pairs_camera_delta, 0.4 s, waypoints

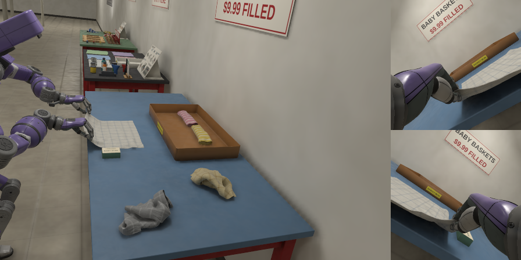R -496 30 1453, 46 73 51, 82 -57 6, 0, tips 16 41 125, 22 53 126, 4 47 126, -13 47 122. L -604 -99 1733, 46 73 51, -82 56 -6, 0, tips 15 -39 125, 20 -53 126, 4 -53 126, -13 -47 122. Base. Camera 694, 12 -92 -37

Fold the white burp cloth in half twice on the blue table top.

R: position x=+26 y=-23 z=-1 rotation rx=-3.7 ry=-4.3 rz=+9.5 thumb thumb_x=+1 thumb_y=+20 thumb_z=-8 index index_x=-2 index_y=-13 index_z=-5 middle middle_x=+1 middle_y=-6 middle_z=-3 ring ring_x=+0 ring_y=+0 ring_z=+0 | L: position x=+26 y=-23 z=+0 rotation rx=-3.7 ry=-4.2 rz=+9.1 thumb thumb_x=+2 thumb_y=-22 thumb_z=-9 index index_x=-1 index_y=+14 index_z=-6 middle middle_x=+1 middle_y=+7 middle_z=-4 | base forward=+0 left=+0 turn_left=+0.0
